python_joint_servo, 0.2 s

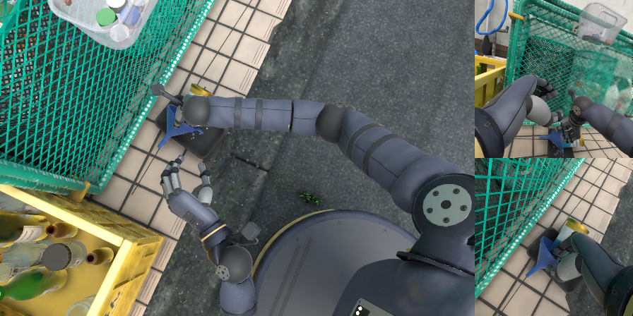R joints 35 29 -38 72 26 -74 116, 635 -282 101, 31 47 -83, 14 -88 -45, 8, tips 15 31 124, 21 55 126, 4 54 125, -13 52 122, -28 53 109. L joints 18 5 -54 108 -32 -38 97, 500 -157 332, 42 -81 -41, -86 -21 -46, 34, tips 15 -23 124, 21 -71 125, 4 -72 125, -12 -72 122, -27 -74 109. Torso joints 188. Camera 359 -84 1058, 8 -17 -98, -91 -41 0
right.servo_j([0.609, 0.515, -0.655, 1.253, 0.453, -1.284, 2.023])
right.gripper.move(0.008)
right.move_thumb(0.015, 0.031, 0.124)
right.move_index(0.021, 0.055, 0.126)
right.move_middle(0.004, 0.054, 0.125)
right.move_ring(-0.013, 0.052, 0.122)
right.move_little(-0.028, 0.053, 0.109)
left.servo_j([0.307, 0.083, -0.943, 1.880, -0.556, -0.666, 1.693])
left.gripper.move(0.034)
left.move_thumb(0.015, -0.023, 0.124)
left.move_index(0.021, -0.071, 0.125)
left.move_middle(0.004, -0.072, 0.125)
left.move_ring(-0.012, -0.072, 0.122)
left.move_little(-0.027, -0.074, 0.109)
torso.move(0.188)

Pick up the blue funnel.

right.gripper.move(0.004)
right.move_thumb(0.015, 0.035, 0.124)
right.move_index(0.021, 0.051, 0.125)
right.move_middle(0.004, 0.051, 0.125)
left.move_little(-0.027, -0.075, 0.109)
